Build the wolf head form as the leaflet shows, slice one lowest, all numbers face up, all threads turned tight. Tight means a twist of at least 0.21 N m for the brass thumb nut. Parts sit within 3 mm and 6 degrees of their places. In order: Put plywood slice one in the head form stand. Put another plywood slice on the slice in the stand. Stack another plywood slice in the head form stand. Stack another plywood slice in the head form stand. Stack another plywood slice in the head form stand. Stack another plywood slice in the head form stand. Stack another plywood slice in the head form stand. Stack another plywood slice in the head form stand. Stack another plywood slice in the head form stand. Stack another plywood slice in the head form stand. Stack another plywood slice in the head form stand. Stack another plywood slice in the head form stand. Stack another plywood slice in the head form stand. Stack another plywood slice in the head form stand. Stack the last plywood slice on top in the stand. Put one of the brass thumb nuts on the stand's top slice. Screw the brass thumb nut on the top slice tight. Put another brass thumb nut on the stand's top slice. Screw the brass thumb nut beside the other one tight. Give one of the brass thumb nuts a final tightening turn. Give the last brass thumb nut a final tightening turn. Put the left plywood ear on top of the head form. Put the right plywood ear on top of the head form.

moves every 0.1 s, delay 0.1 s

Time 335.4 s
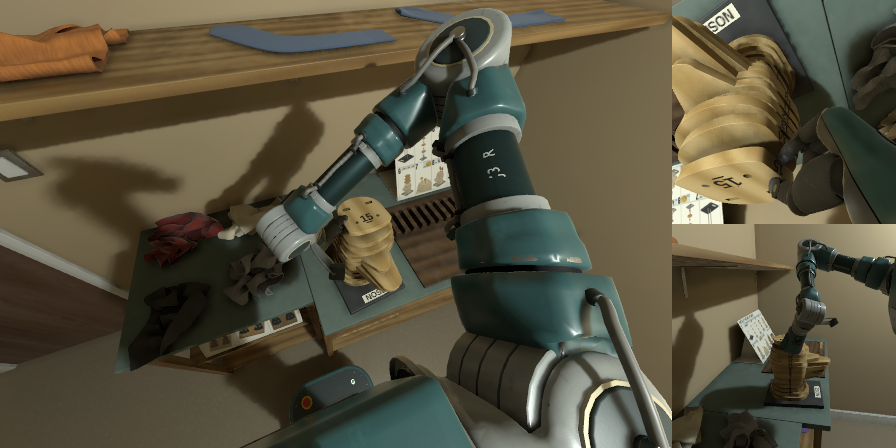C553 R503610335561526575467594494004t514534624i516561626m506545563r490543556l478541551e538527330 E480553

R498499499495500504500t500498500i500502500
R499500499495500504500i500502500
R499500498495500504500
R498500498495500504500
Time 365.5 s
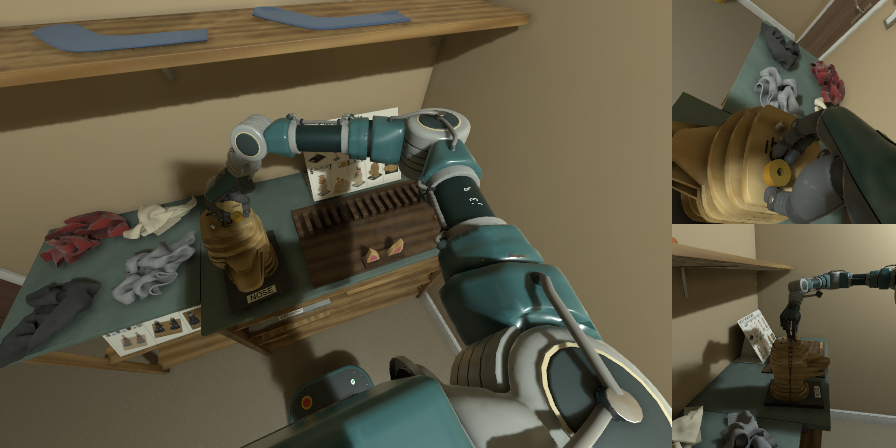C553 R435608341500600500403500477030t514524624i524569625m506569625r490541565l479539559e539554333 E480553

R500501498499456500500t500504500m500495500
R498500498500474501500t500504500i499496500m500500501
R499499498t500507499i499498500m500497499r500500499l500500499
Rt501518495i499494498m500493497r500500497l500500498
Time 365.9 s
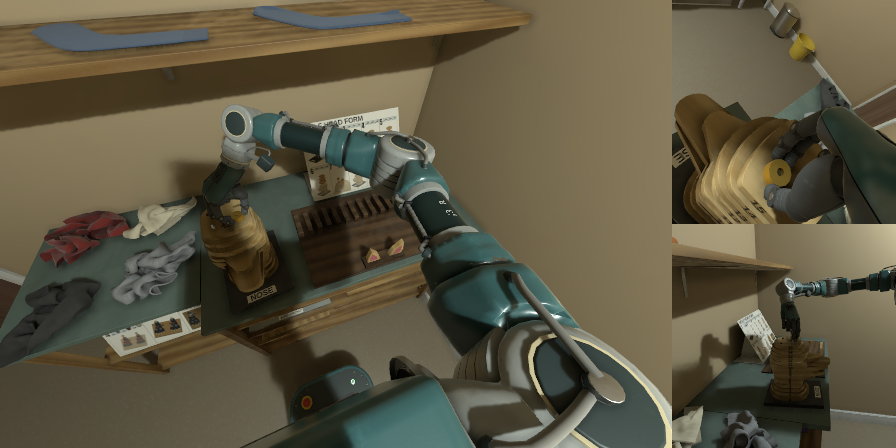C553 R436609341499600500425499434024t516526625i524565625m506565626r490540566l479539560e528564331 E480553

Rt502527490i498489496m499488494l501500497
R499500498500508499500t502522493i499491497m499490496r500500497
R499500498500528499500t503524491i498488496m499488495r500500497l501501497
R499499498501543499500t503526490i498487496m500487495r500500497
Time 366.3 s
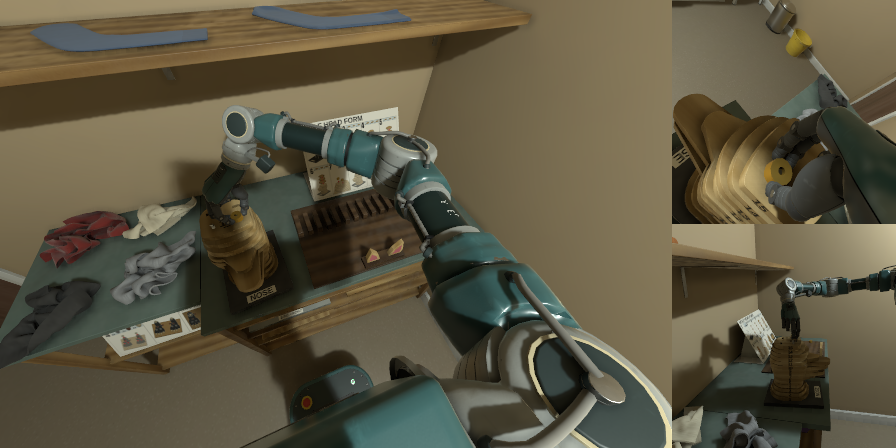C553 R436609341500600500422500437020t515529624i523564625m506563624r490540563l479539557e529564331 E480553

R499499499501546500500i498488497m500488496r500500497l500500498
R499500499500543501500t502524491r500500497l500500498
R499500498500542501500t502523492i499489497m500489496l500500498e513493500
R499500498500542500500t502521493m500490496r500501498l500501498
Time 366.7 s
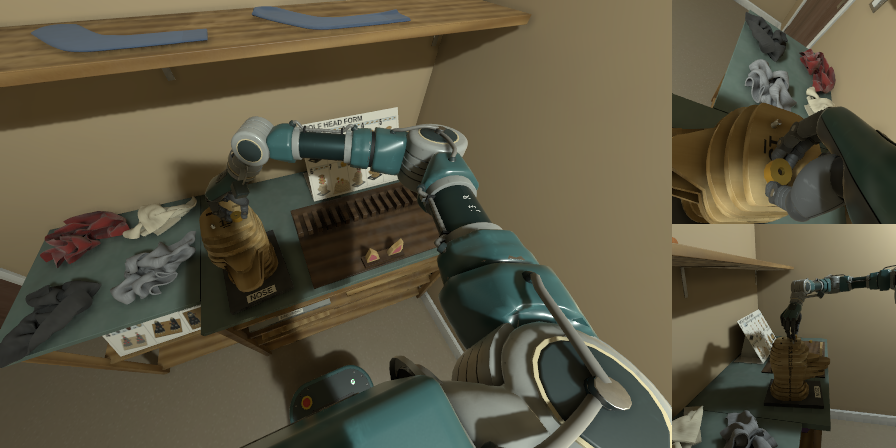C553 R436609341500600500400500503019t515529624i523564625m506563625r490540559l479540554e540561332 E480553

R499500498500543499500t502518494i499492497m500492496l500501498
R499500498500545499500t502516496i498493498m500493497
R499500499501548500500t502514496i499494498r499501499l500501499
R499500499501551499500t502515496i499494498
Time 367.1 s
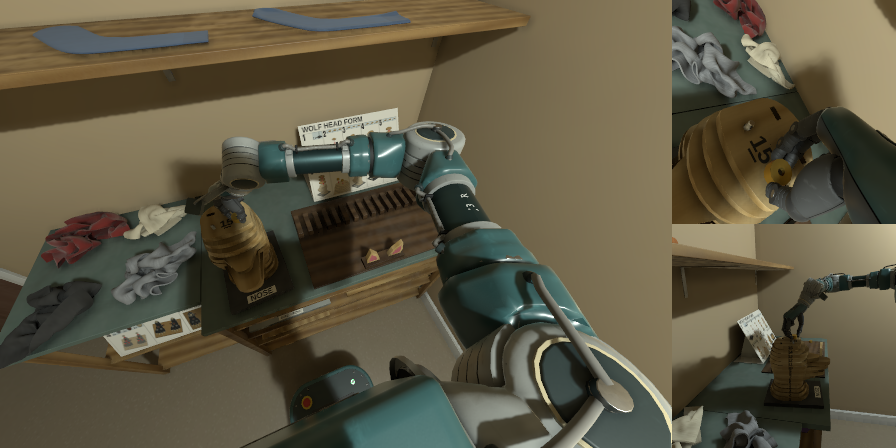C553 R436609341500600499422500562020t515528624i524564625m507563625r491541557l478541551e539560332 E480553

R499500499500553499500r499501499e457502497
R499500499500555499500t502517495i498493498m499492497r500502499
R499499499501555499500t503518495e450504491
R499500498500555499500e449490489
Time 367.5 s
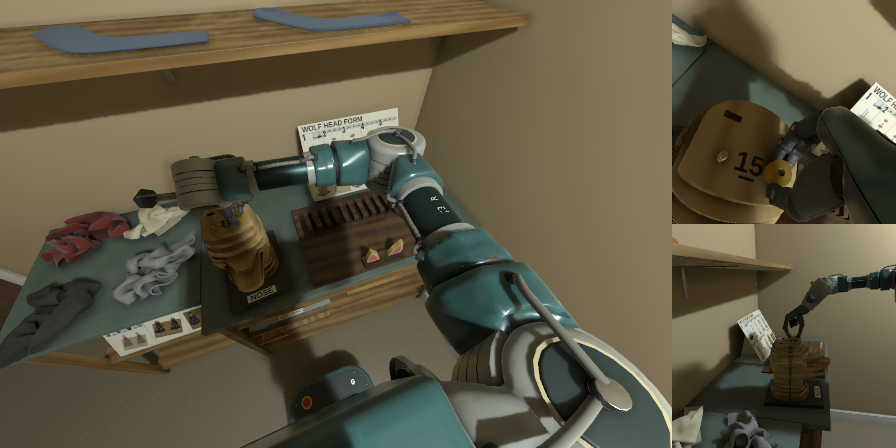C553 R436609341499600499478501598020t514528624i524563625m506563625r490542556l478541551e523561332 E480553

R500500498500553499500t503516495i499494498m500493497e451473488
R500499499500538498500t501506498i500497499m500497499e465473490
R500498499500517498500t500499500i501500500m501500500e483482495
R500499499500488499500t501499500i500501500m500501500e506483502
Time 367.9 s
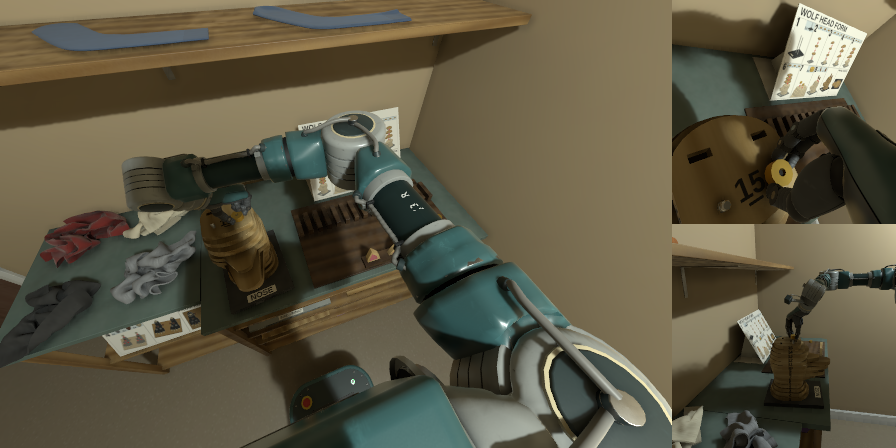C553 R436608341499600500549500587021t513528624i523563625m506564625r490543556l478542551e506553328 E480553

R500500499499462500500t501498500i500502500m500501500
R501499498499449499500t501498500i499503500m500502500
R501499498500447499500t500497500i500503500m500502500
R500500498500446500500
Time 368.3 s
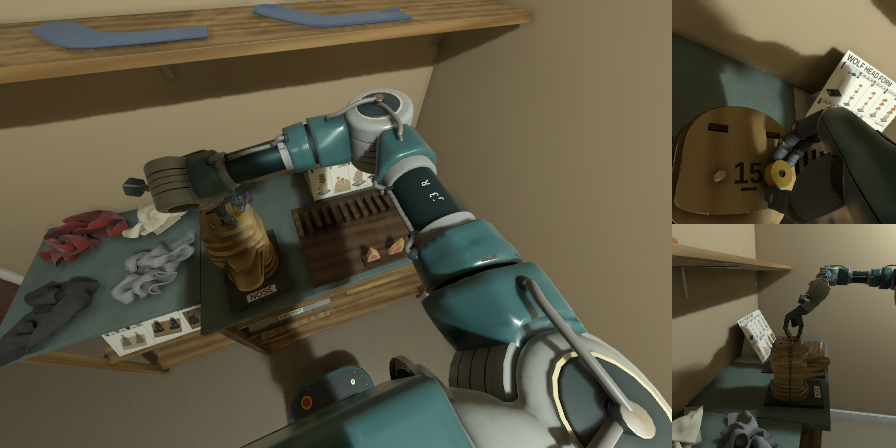C553 R436607341500600500497500600026t514525624i523566625m506566625r490543556l478542551e515547330 E480553

R500500498499446500500t500499500m500502500r500500503l501498502e547501507
R501500499499448500500i500501500m500502500r500498506l501498506
R500501499499451501500t501501500i500502500r500499504
R500502499499454501500r500497504l500499503
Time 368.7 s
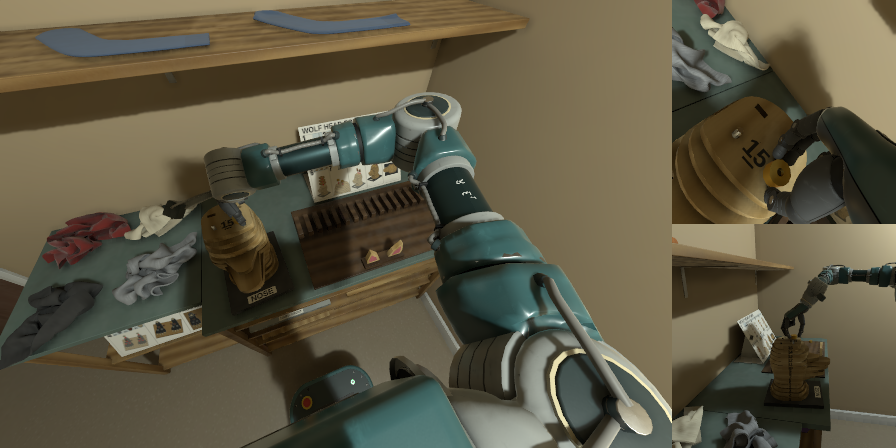C553 R436610341501600500428501569030t514523624i524568625m506569625r490542560l479539555e533549333 E480553

R499499499500459501500r500498504l500500502
R499499499500462501500l500500502
R499500499499463500500
R499500500499463500500r500501501l500500502
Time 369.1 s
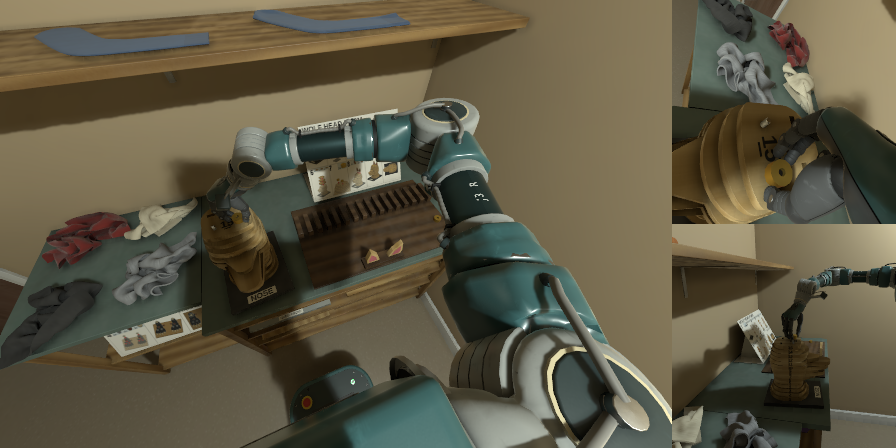C553 R436610341501600500401500516030t515524624i524569625m506569625r490539565l479539558e541551333 E480553

R499499499500462501500t500501500m500499500r500501501e490532499
R499499498500457500500t500505500i500497501m500495500e477543497
R500500498500451500500m500495500
R499499498499462500500t500504500i500496500m500495500
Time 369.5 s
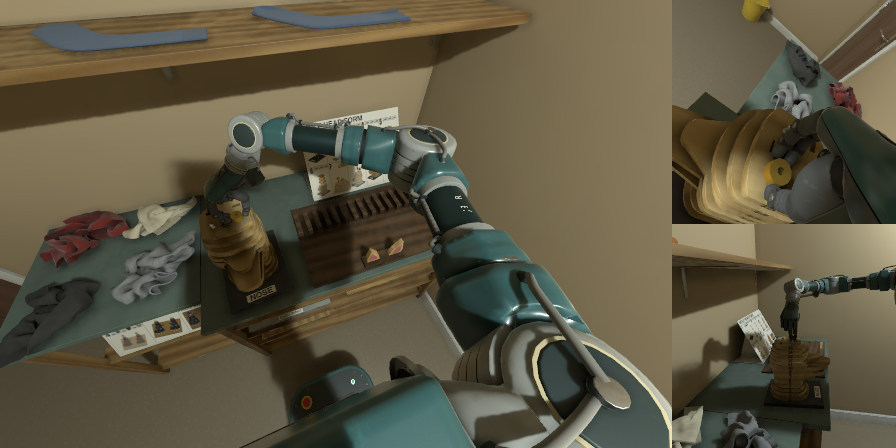C553 R436608341501600501406501466028t515526624i524569625m506568625r490540566l478539560e536561332 E480553

R499500498500481500500t500502499i500498499m500499499
R500500498501509500500t501513496i499494498m500495497r500500498l501500498
R500500498501534499500t501523492i499490497m500491496r500500497
R500500498500545499500t502528490i498488496m500489495r500500497l501500497
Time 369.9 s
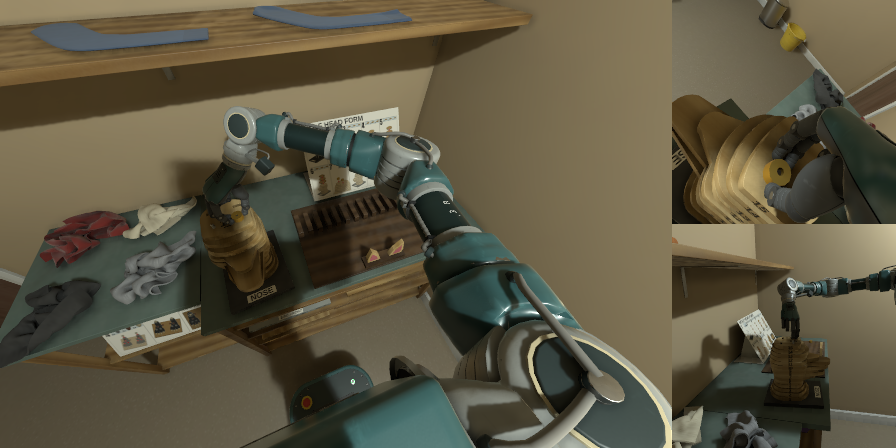C553 R436609341500600500419500441022t516527624i523565625m506563624r490540565l479539559e531565331 E480553

R499499498500545500500m499488495r500500497
R499499498501543500500t504526491i498488496m499487495r500500497l501500497e516480502
R499499498501541500500r500500497e508476502
R499499499501539500500m500488495r500500497l500500498
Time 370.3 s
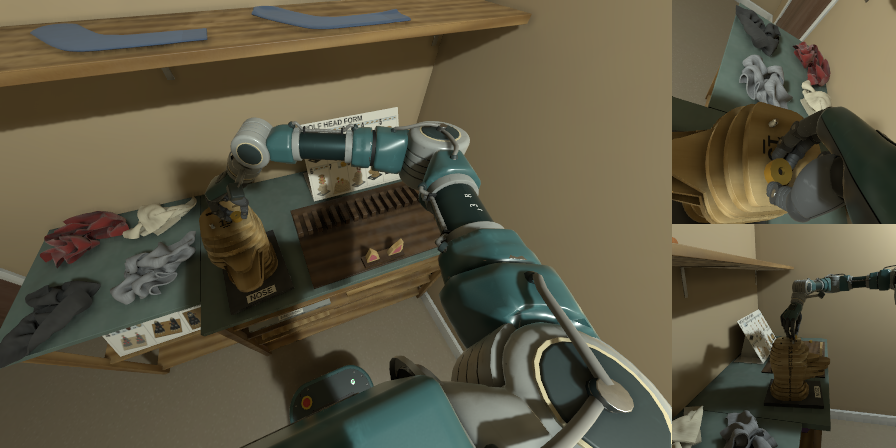C553 R436609341501600500400501502019t514530624i523564625m506563624r490540561l479539556e540559332 E480553

R499499499500540500500t504524491r500501497l500500498
R499500499500544500500t504523492i499489497m500489496l500500498
R499500499501548500500r500501498l500501498
R498499499501552499500t503522492i498490497m500490496e464499499
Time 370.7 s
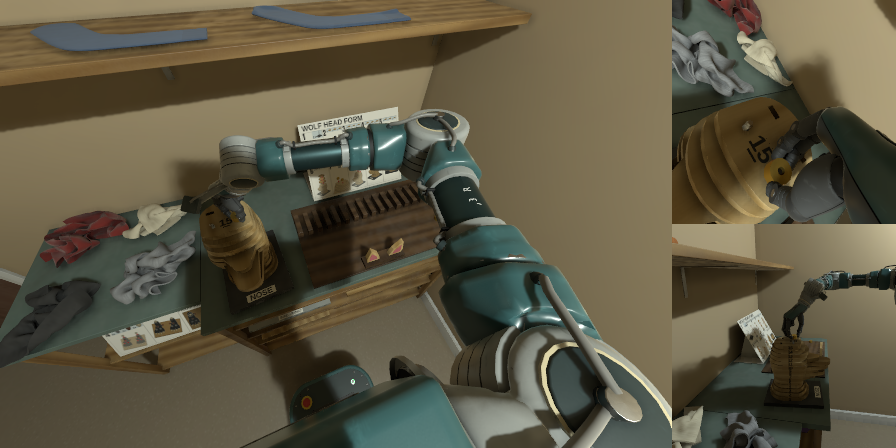C553 R436608341500600499424501565019t515529624i524564625m506563625r491541558l479539553e539555333 E480553

R498499499501554499500t503521493r499501499l500501499
R498499499501554499500t503520493i498491497l500501499
R498499499501555499500t502515495i499493498m500493497e450505490
R499499499500555499500t501505499i500498499m500498499r501500500e450492488
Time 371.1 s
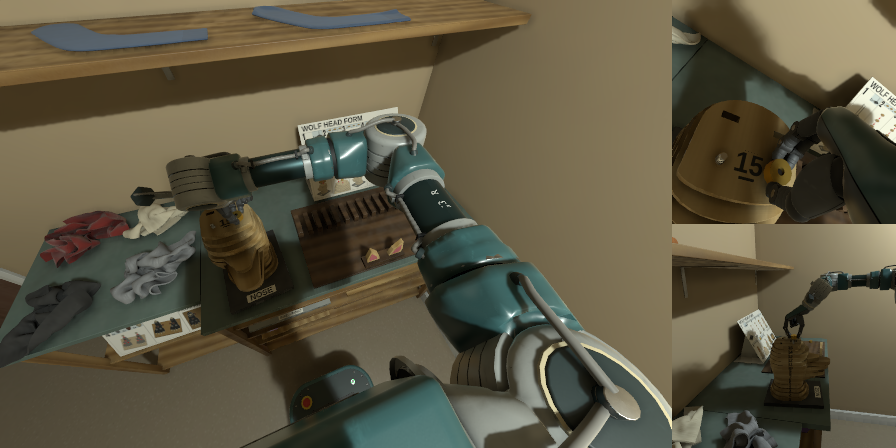C553 R436608341499600499482501598020t515529624i523564625m506563625r490542557l478541551e522556332 E480553

R499499499501547499500t501500500i500501500m500501500l500499501e458488488
R499499499501510499500t501499500i500502500m500501500
R499499499500470499500t501499500i500502500m500502500e521489507
R501499499500450499500t501498500i500503500m500501500
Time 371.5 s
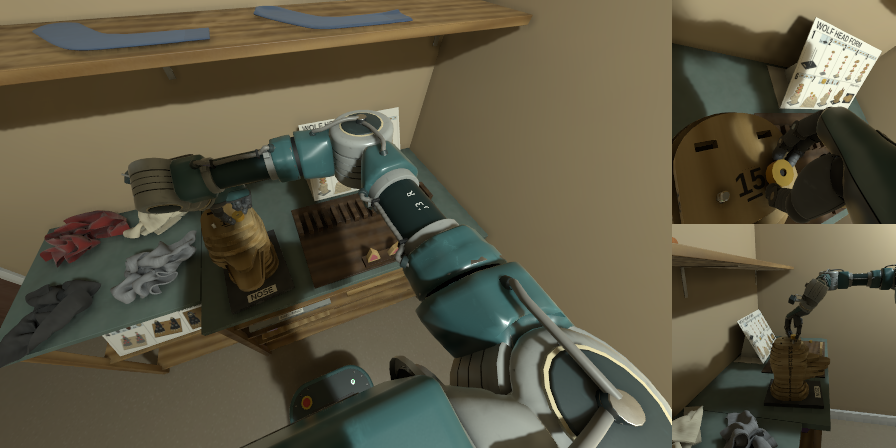C553 R436609341499600500535500594023t514527624i524565625m506566625r491542557l478540552e510553329 E480553

R502499499500446499500t500498500m500502500
R501500498500446500500t500498500i500501500
R500500499500446500500r499499502l501500501
R500500498499448500500i500501500m500501500l500500503
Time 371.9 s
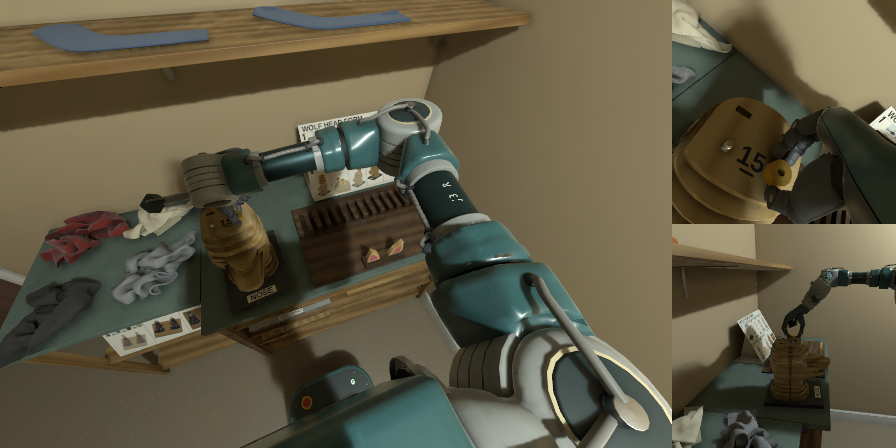C553 R436609341500600500452500588029t515525624i524568625m506568625r491542557l478540552e527551333 E480553

R499499499499451500500r499499506l500499503
R499499499500455501500i500501501m500501500r500499504
R499500499500459501500l501499503e512496500
R499500499499461501500r500500502
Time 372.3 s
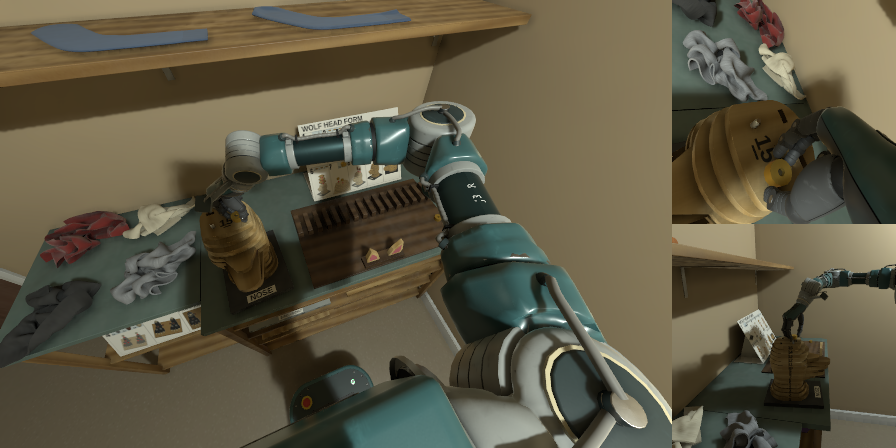C553 R436608341501600500410501543030t515524624i524569625m506569625r490540562l478539555e540552333 E480553

R499499500499462501500r500500502
R499500499499461500500r500500502l500500502e493527499
R499499499500460500500t500503500i500496500m500497500r500500502l500500502e481537498
R499500499500454500500t500505500i500494500m500495500r500500502e471539495
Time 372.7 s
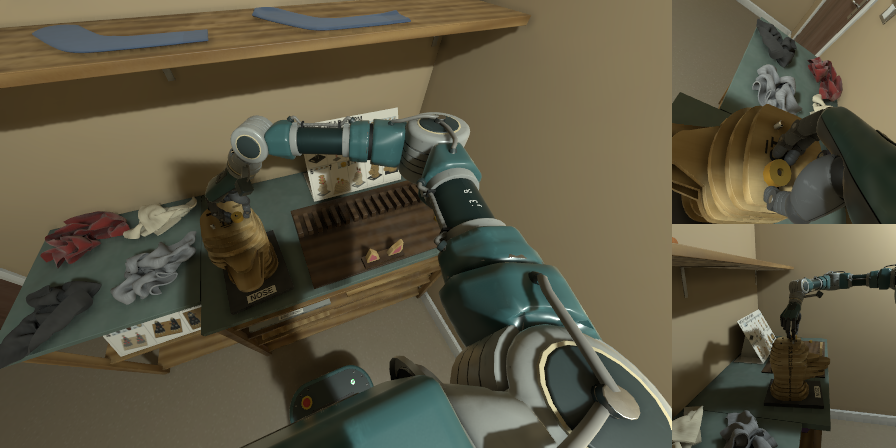C553 R436608341501600500402501480030t515524624i524569626m506569625r490540564l479539558e539556333 E480553

R500500499500453500500
R499500497500470500500t500501500i500498499m500496500
R499499498500489500500t501510498i499493498m500496499r500500499l500501499
Rt501521493i499489496m500492496r500500497l501501498
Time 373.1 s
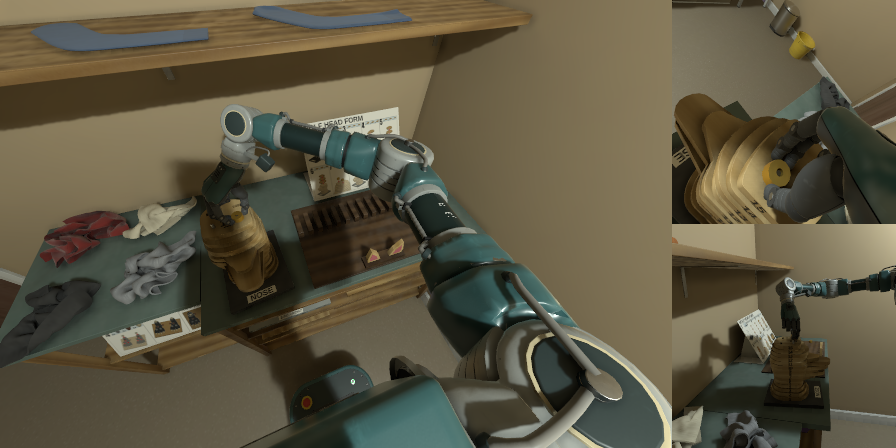C553 R436608340500600500424500435023t516526625i524564625m506564625r490540566l479539559e528566331 E480553

Rt502529490i498487496m500490495l501501497
Rt502526491r500500497
Ri498486496m499489495r500500497l500500498
R499500498501514500500t502524492r500500497l500500498
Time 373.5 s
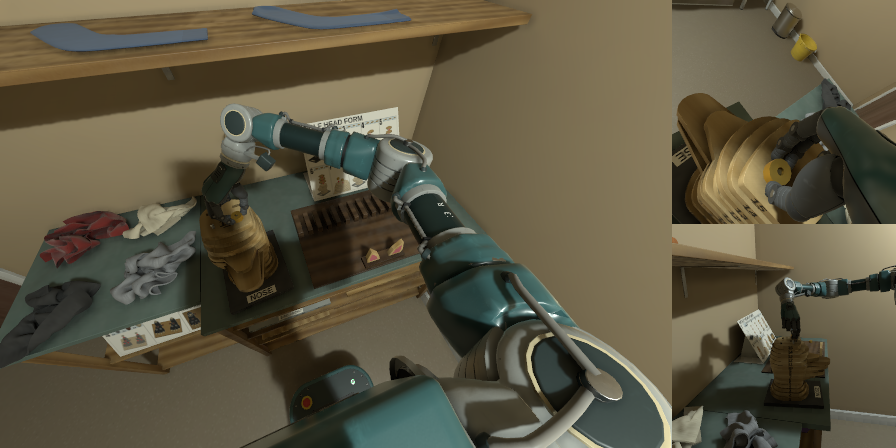C553 R436608341500600500425500434019t515529624i524563625m506563625r490540562l479540556e527566331 E480553

R499500498501534500500t502522492i498488496m500490496r500500497l500500498
R500500498500545500500t501519494i498491497m500493498r500500497l500501498e532491503
R500500499500545500500t502517495m500494498l500501498
R499500499500543500500t502515496i498492498r500501498l500501498
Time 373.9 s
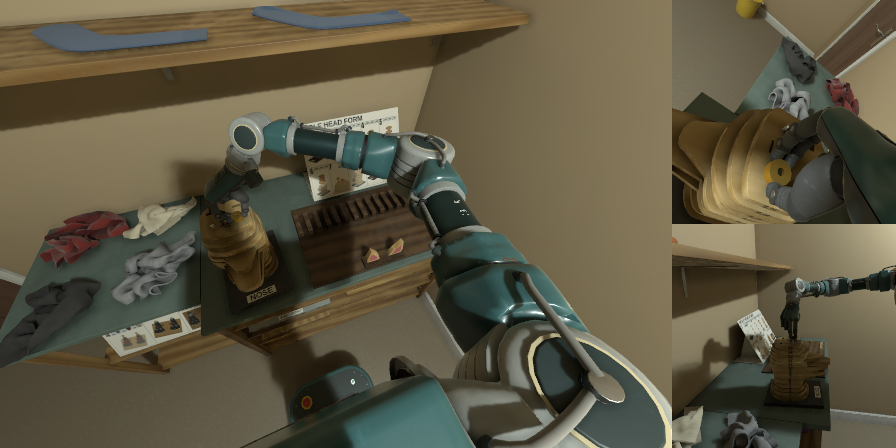C553 R436608341501600500403501477019t514529624i524563625m506563625r490540559l479540553e536564332 E480553

R499500498500543500500t502514496i498493498m500494497l500501498e510496500
R499500498501543500500t502514496m500495498r500501499
R499500499501545500500t503513496r500501499
R499500499500548500500
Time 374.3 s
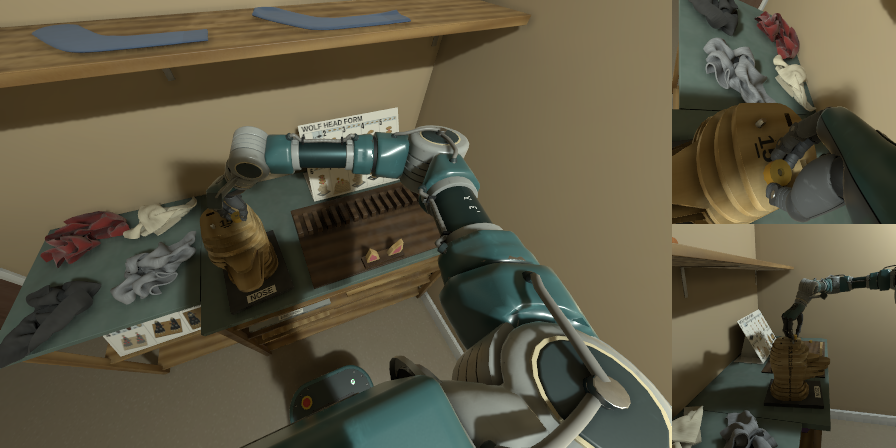C553 R436609341501600500405501531020t514528624i524563625m506563625r490541557l478541551e541561332 E480553

R499500499500552500500t503515496i499492498m500494498r499501499
R499500499500554499500t503517495i499491497m500493497r499501499
R499500499501554499500t503519494m500493497r499502499e456502496
R499499498501554499500
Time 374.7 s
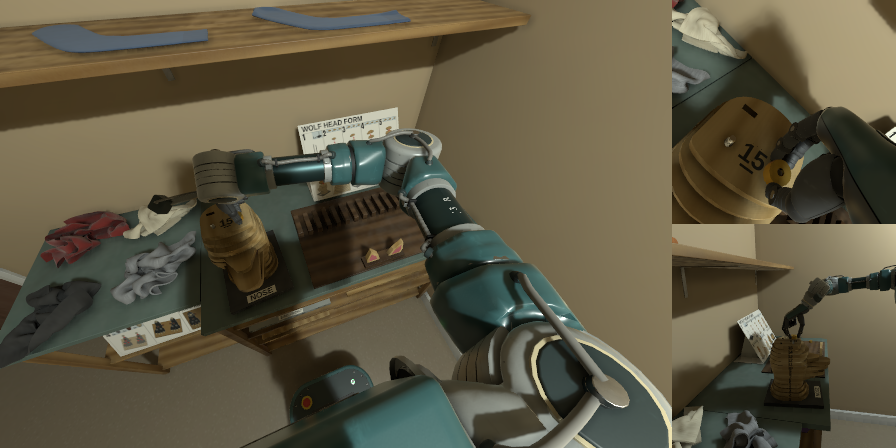C553 R436609341500600499460501591020t515528624i524563625m506563625r490542556l478542551e530562332 E480553

R499499498500555499500e450491491
R499500498500555499500e449475489
R499499498500547498500t502512497i499495498m500495498e459467489
R499499499500528499500t501502500i500499500m500499500e474477492
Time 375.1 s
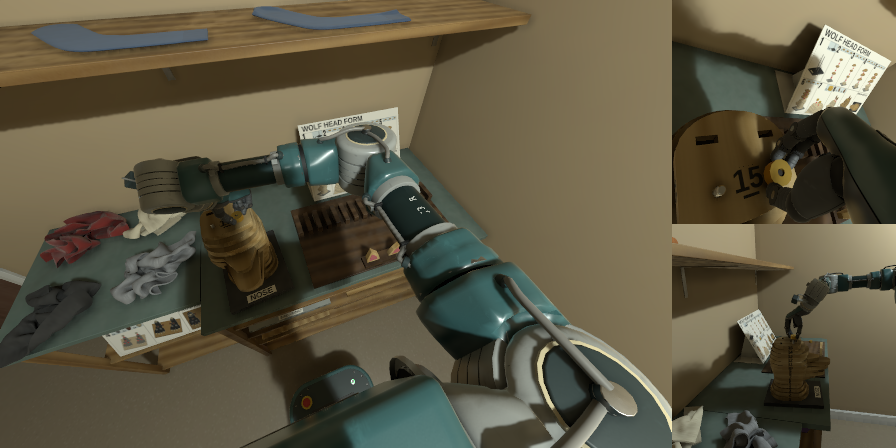C553 R436609341499600500536500593020t514529624i524563625m506564625r489543556l478542551e511558329 E480553

R499499499500503499500t501499500i500501500m500501500
R500499499499474499500t502498500i500502500e517483506
R500500499499454499500t501498500i500502500m500501500
R501499498499447500500t500498500i500503500m500502500
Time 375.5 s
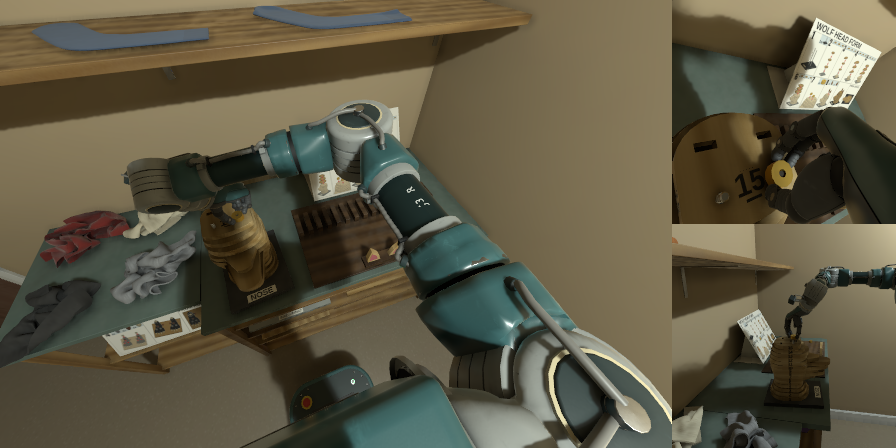C553 R436609341500600500526500597024t515526624i524564625m506566625r489543556l478542551e509550328 E480553

R501500498499446500500t500498500
R501500499500446500500i500502500m500502500r500500501
R500500498500446500500t501500500i500503500m500502500r500500503l500500503
R500500498499449500500i499502500r500498506l500499504e537500502
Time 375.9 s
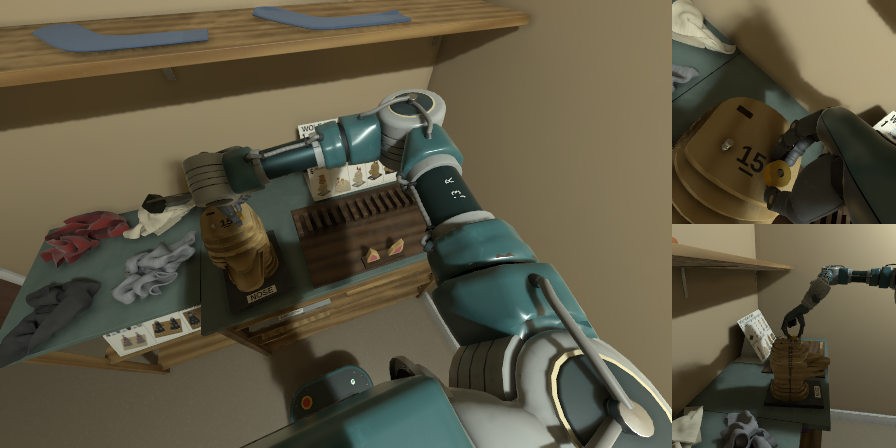C553 R436609341501600500450500586029t515524624i525567625m506568625r490543556l478542551e527548332 E480553

R499499498499452501500r501496505l501497504
R499499499499457501500r500498505l501498504
R499499499500461501500r500499504l501499504
R499500499500462501500r500501503
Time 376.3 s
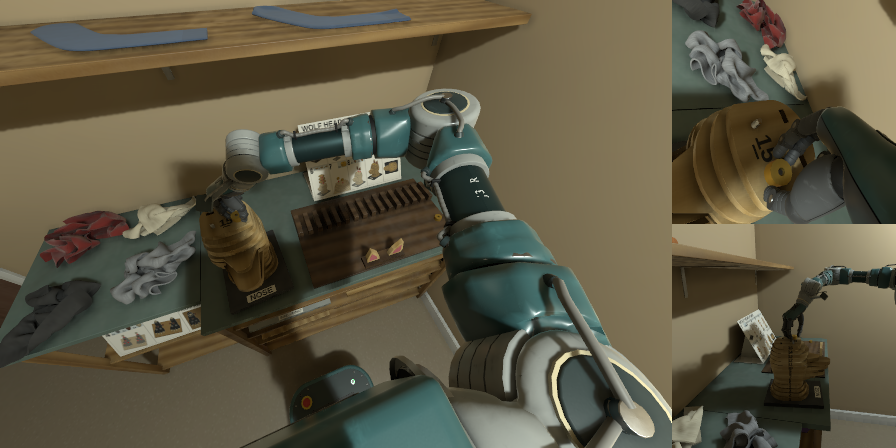C553 R436608341501600500407501536030t515524624i524569625m506569625r490540563l479539557e539548333 E480553

R499500499499463501500r500500502
R499499499499463500500l500500501e491525500
R499499499500460500500t500503500i500497500m500496500e483539498
R499500499500454500500t500504500i500496500m500495500e471538496
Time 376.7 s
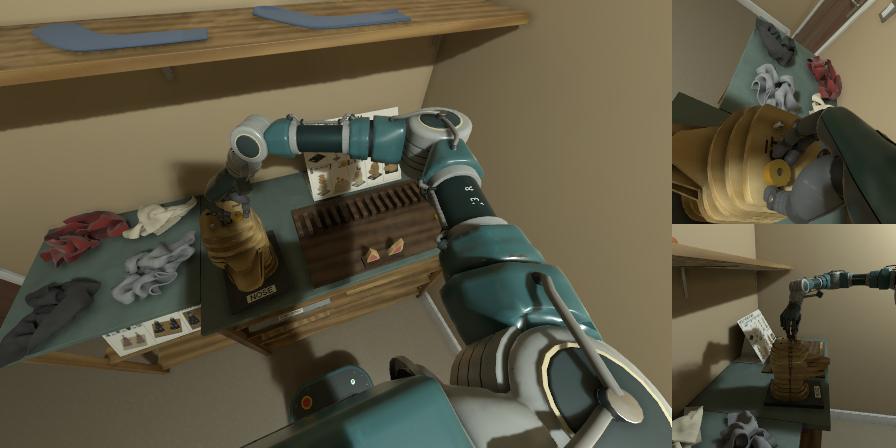C553 R436608341501600500402501481029t515525624i524569625m506569625r490540566l479539559e539554333 E480553

R500501498499455500500t500504500i500496500m500495500
R499499498500470500500t500501500i500496500
R499499498501494500500t500507498i500497499m500497499
R500499498501522500500t501519495i499493498m500494497r500500497l501500498
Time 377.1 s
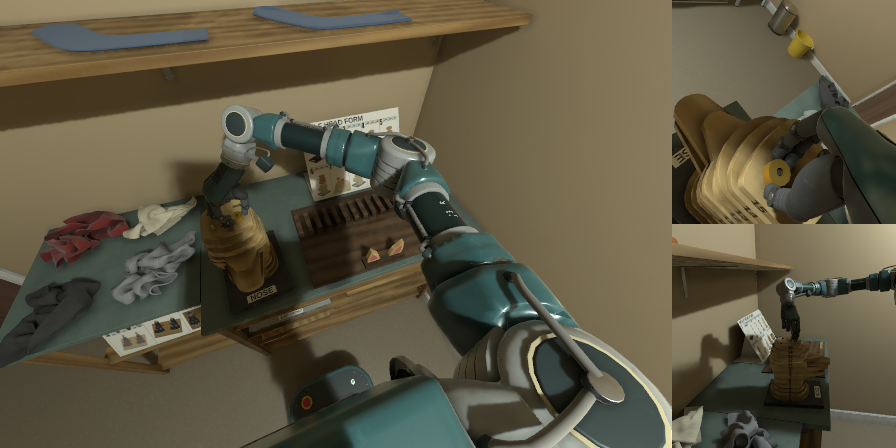C553 R436609341500600500423500436023t516526625i524565625m506564625r490540566l478539559e529565331 E480553

R501500499500542500500t501521494m500493497
R500499498500546500500t502519494i499493498r500500497l501500497
R499499498501544500500t503519493i498491497m499490496r500500497l501500497
R498499498501542500500t504522492i498489496m499488495e512478502
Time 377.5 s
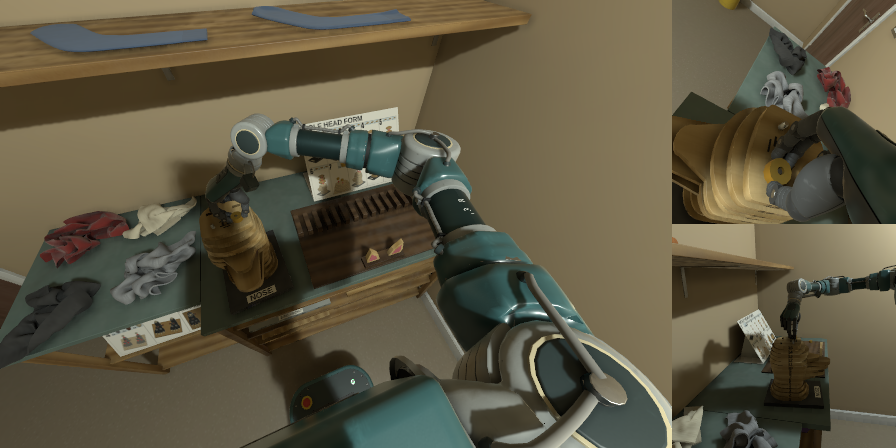C553 R436609341501600500401501486020t514530624i524565625m506564625r490540563l479539557e538563332 E480553

R498499498500540500500t504523492i498488496r500500497l500500498
R499499498500539500500t504525491r500501497l500500498
R499499498501542500500t503524491l500500498
R499499498501546500500t503523492i498490497r500501498l500501498e481494501
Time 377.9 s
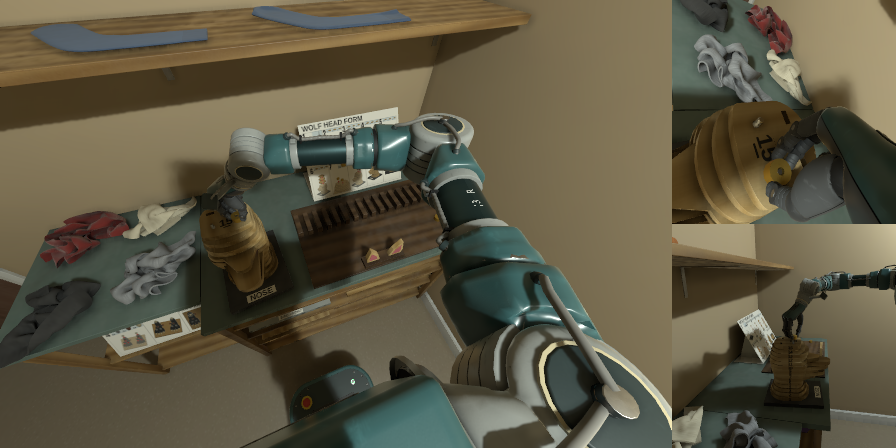C553 R436609341500600499410501544019t515529624i524564625m506563625r490540559l479539554e541556333 E480553

R499499499501550500500
R498499499500553499500t503521493m500491496r500501498l500501499
R498499499500554499500i499490497l500501499
R498499499501554499500t503520493r500501499e452504492
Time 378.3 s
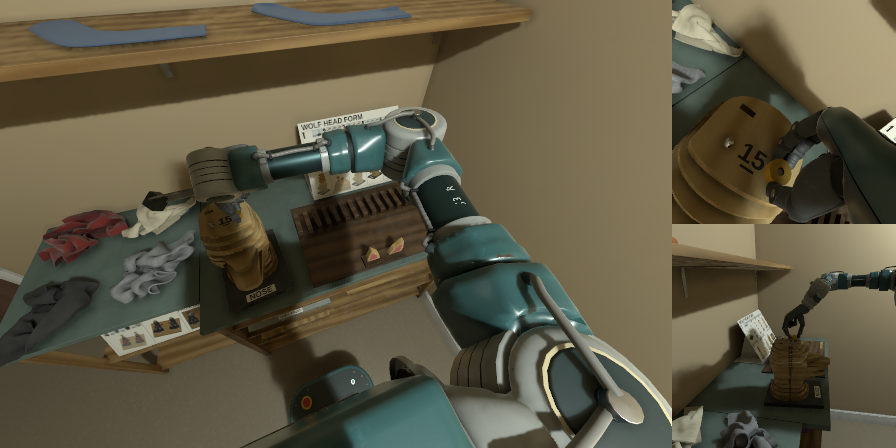C553 R436607341499600499463501593020t515529624i523564625m506563625r490541557l478540552e529554333 E480553

R499499499501555499500t502511497i499495499m500495498e451500489
R499499499500555499500t500501500i499500500m499500500r500499501l500499501e452489487
R499499499500531498500t500499500i500501500m500501500r500499501
R499498499501488498500t501499500i500502500m500502500e505488502
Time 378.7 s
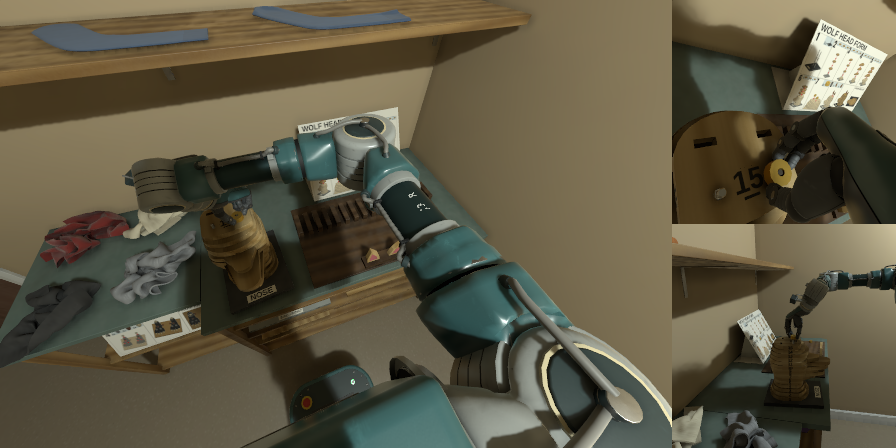C553 R436608341499600499538501593022t514527624i523565625m505564625r490541557l478540552e510554329 E480553

R501499499500457499500t501499500i500502500m501501500
R502499499499447500500t501498500i500503500m500502500
R502500498499446500500i500501500e547495509
R500500499500446500500t500499500
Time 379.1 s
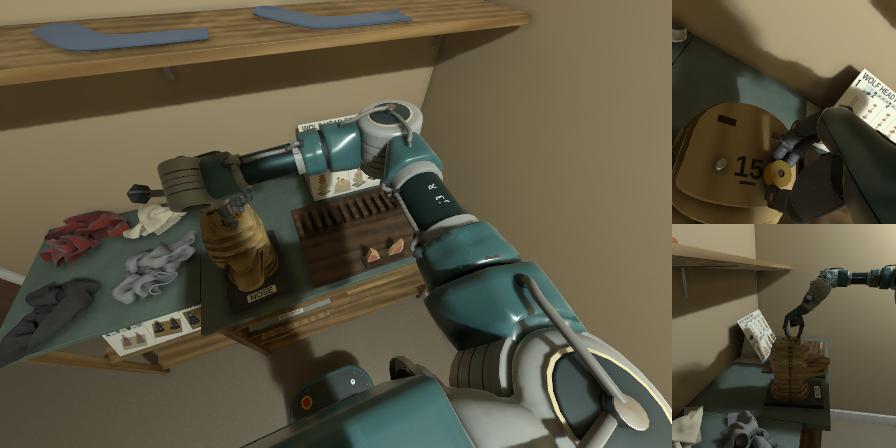C553 R436608341500600499480501598027t515525624i523567625m506567625r490541558l478540552e520551331 E480553

R499500499500447500500t500499500i500501500m500501500r500500502l501500502
R499500498500450500500m501501500r500499504l501498503
R500499498499453501500l501499505
R500500499499457501500r500498503e518499500
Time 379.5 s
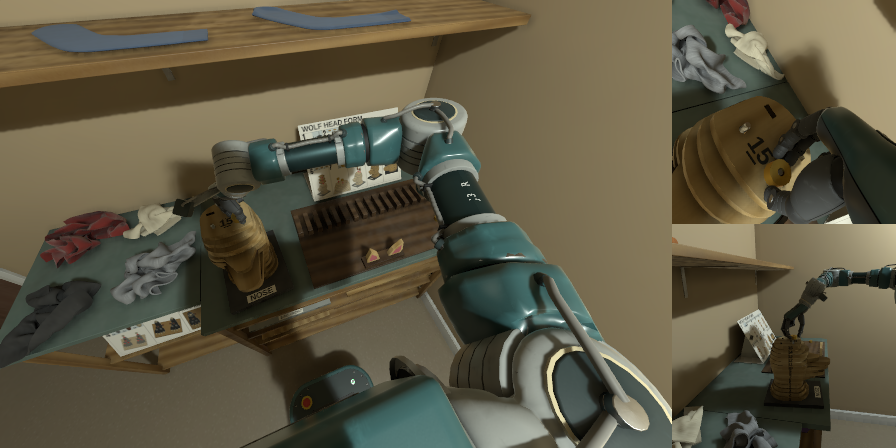C553 R436609340501600500418501558029t515525624i523568625m506568625r491540560l479539555e536551333 E480553

R499500500500460501500m500501500r500500502l500500503
R498499500500461501500r500500502
R499500499499461500500
R499499499499461500500r499501503l500501501e487531499
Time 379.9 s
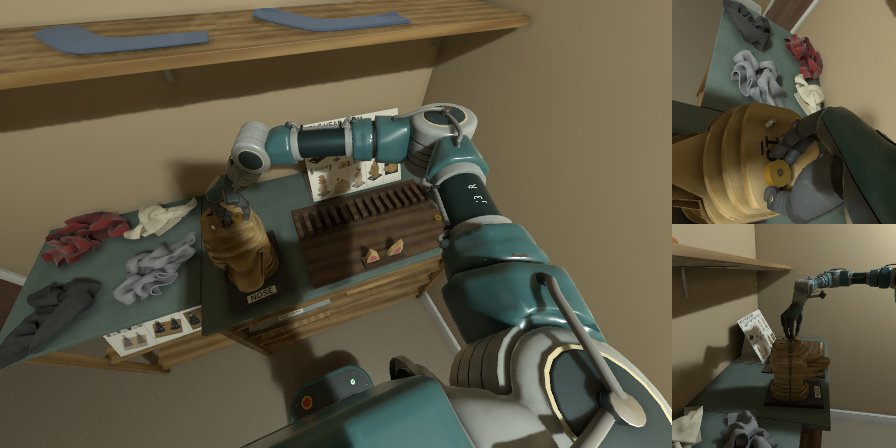C553 R436609341501600501400501502030t515524624i523569625m506569625r491539563l479538558e541553333 E480553

R499499498500457500500t500504500i500496500m500495500e477543496
R500500498500451500500
R499500498499461501500t500504500i500496500m500495500
R499500498500481500500t500504499i500498499m500498499
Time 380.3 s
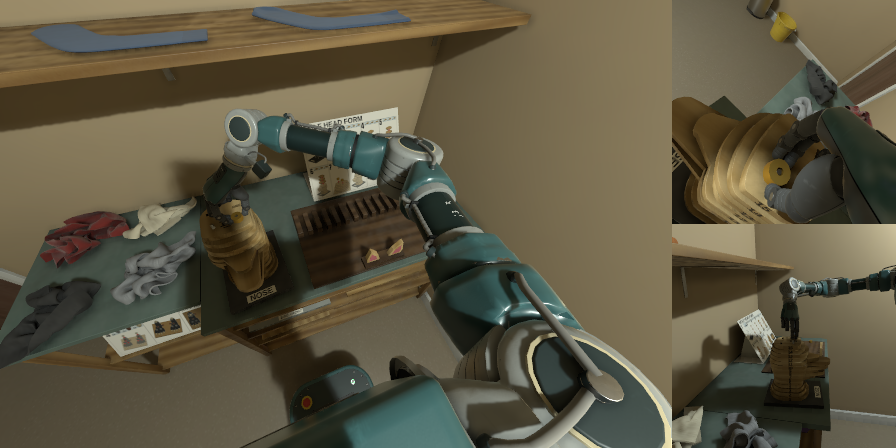C553 R436609341500600500419500442024t515527624i523566625m506565625r490540566l478539559e532565331 E480553

R500500498500495500500t501515496i499494498m500495497r500500498l501500498
Rt502525491i499490496m500491495r500500497
Rt503526490i499488496m499489495l501500497
R499499498501513499500t503526491m499488496r500500497
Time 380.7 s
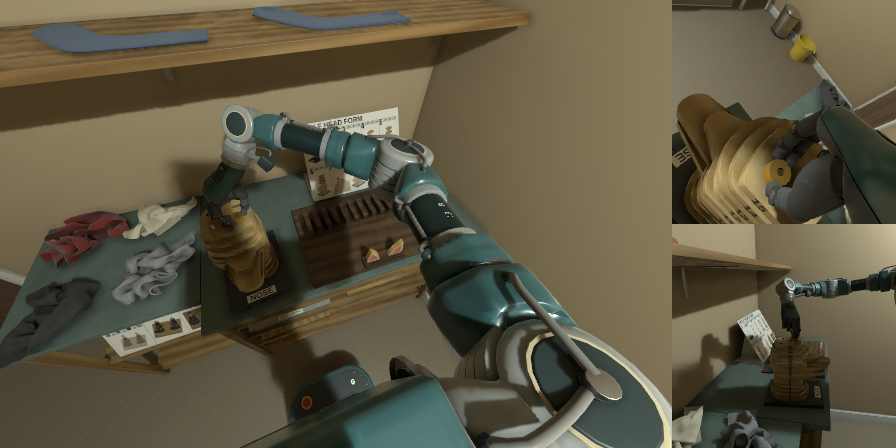C553 R436609341499600499425499434020t515529624i523564624m506564624r490540564l479539558e528566331 E480553

R499499498501534499500i498488497r500500497l501500498
R499499498501545500500m500489496l500500498
R499500498500545500500r500500497l500500498
R499500498500543500500t502523492i498489497m500490496l500500498
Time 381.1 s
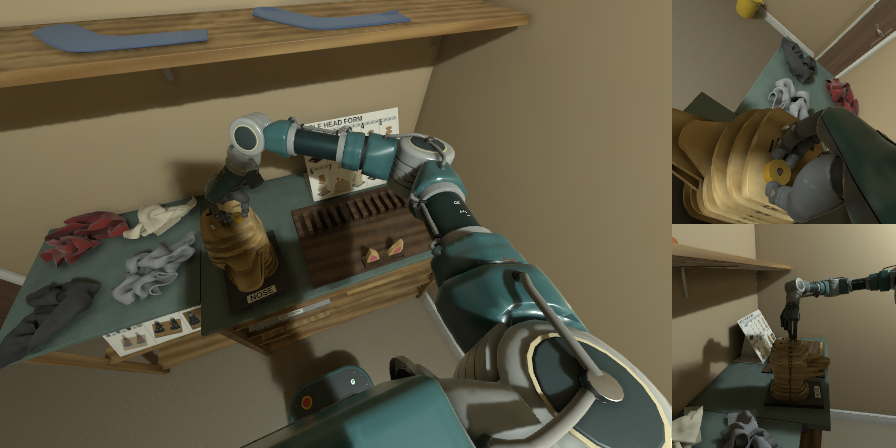C553 R436609341500600500403500477019t515529624i524564625m506563624r490540561l479540555e536565332 E480553

R499500498501543500500t502521493i499490497m500491496r500501497l500501498
R499500498501543500500t502520493i499491497m500492496l500501498e502497500
R499500499500545500500t502519494m500492497r500501498
R499500499500548500500i498492497r500501499l500501498
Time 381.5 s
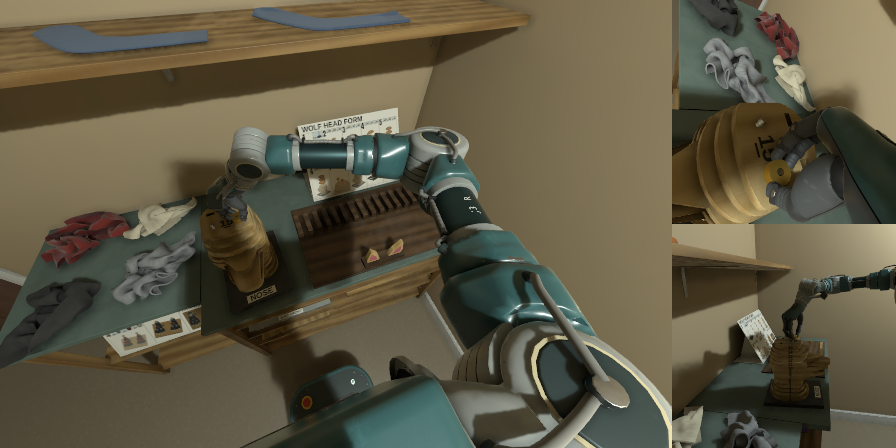C553 R436609341500600500408500539020t514529624i524563625m506564624r490541558l478541552e541562332 E480553

R499500499501551499500t503519494r500501499e471501500
R499500499501554499500
R499499499501555499500t503520493i499491497m500491496r500501499e454501496
R499499499501555499500
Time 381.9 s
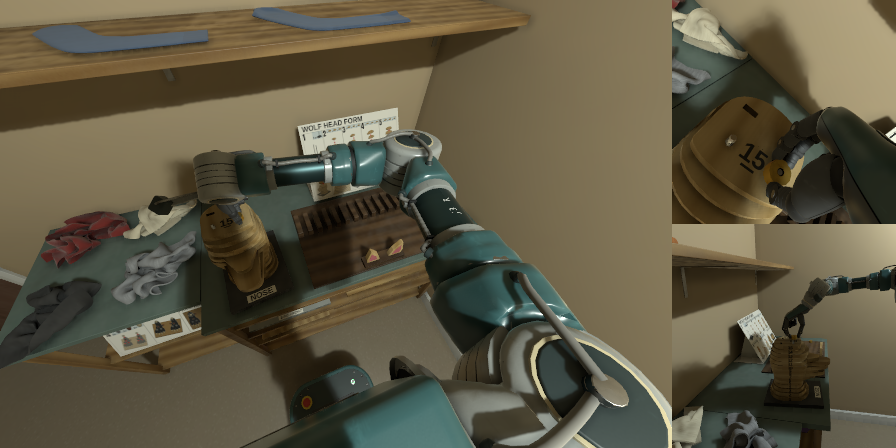C553 R436609341499600499460501591020t514529624i523564625m506564625r490542556l478541551e531563332 E480553

R499500499500555499500t504522493i498490497m500490496r500501499e450492491
R499500499500554499500t504523492i498490497e449475489
R499499499501547498500t503514496i499494498m500494498e458467489
R499499499501528498500t500502500i500499500m500499500e475479492
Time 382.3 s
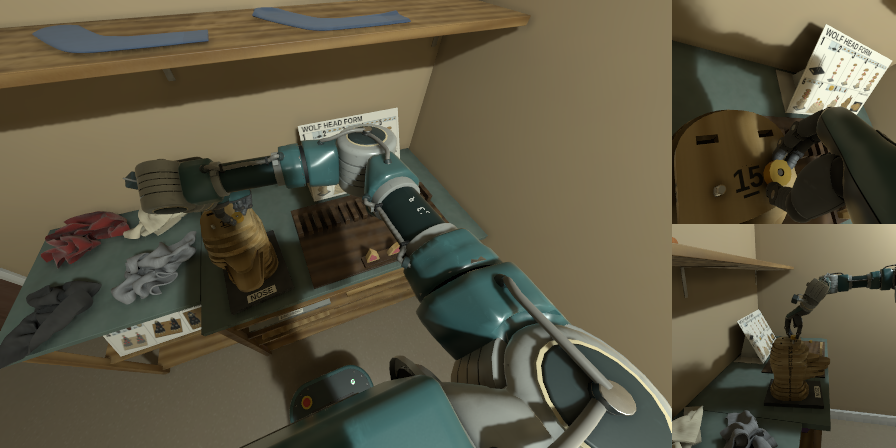C553 R436610341499600499536501593020t514529624i523564625m506564624r490543556l478541551e511559329 E480553

R500498499500503499500t500499500i500501500m500501500e495484499
R500499499499474499500t501498500i500501500m500501500e516483506
R500500499499454499500t501498500i500502500m500502500
R501499499500447500500i500503500
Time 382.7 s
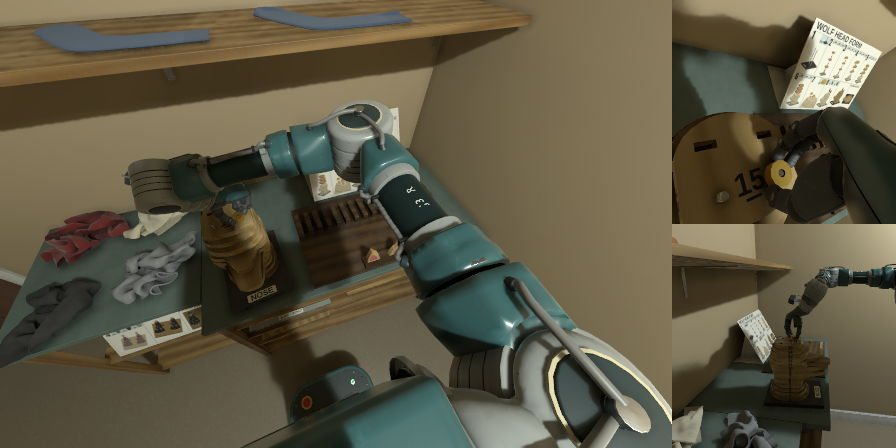C553 R436609341500600499526501597024t514526624i524565625m506566625r490543556l478541551e509549328 E480553

R501499499500446500500t500498500i500502500
R501499499500446500500i501500500
R500500498500447500500i501500500m500501500r500499502l500499502e545502505
R500500498499448500500i500501500m500502500r500498506l501498505
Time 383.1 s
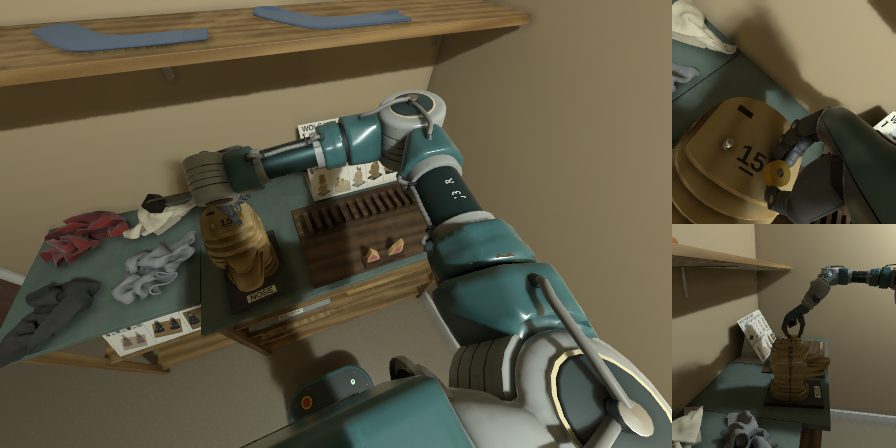C553 R436609341501600500449501586028t514524624i524567625m506567625r490543556l478541551e527548332 E480553

R499500499499451501500r500499505l500499504
R499500500500456501500t501500500i499502500r500499503
R499499500500460501500m500501500r500500502l500500502
R499499499499462501500
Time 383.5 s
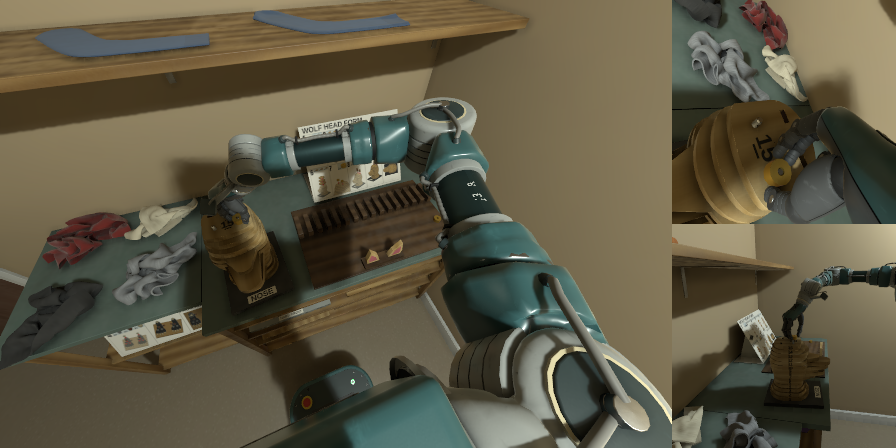C553 R436610341501600501406501534029t515524624i524569625m506569625r490541561l478540555e539551333 E480553

R499500499499463501500r500500502
R499500499500463500500r500500502l500500502e492527500
R499499499500460500500t500504500i500498500m500496500r500499504l501499503e481539498
R499499499500454500500i500497500e469538496
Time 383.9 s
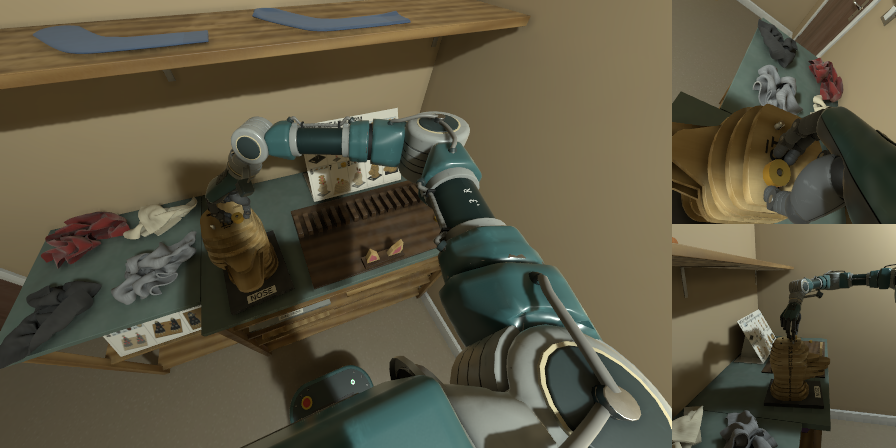C553 R436608341501600501402501480030t515524624i523569625m506569625r490541564l478540557e539555333 E480553

R500499499500456500500t500504500m500496500
R499501497500472500500t500498500i500497500m500496500
R499500498500497500500
R500500498500525499500i500497500
